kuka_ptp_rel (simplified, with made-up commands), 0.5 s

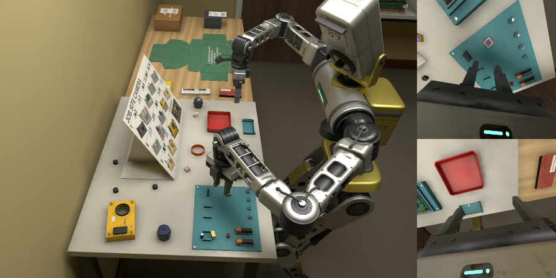R joints 97 69 -93 123 -86 92 -126, 362 -270 124, 1 0 -100, 1 -100 0, 110. L joints 77 51 -78 109 83 -94 -78, 420 206 75, 0 -1 -100, -70 71 -1, 36. Torso joints 377. Base. Camera 476 947 942, 0 -75 -67, -100 -3 4

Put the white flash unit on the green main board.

L: PTP_REL {A1 -2.33, A2 11.83, A3 1.28, A4 -8.27, A5 0.21, A6 3.66, A7 -41.43}
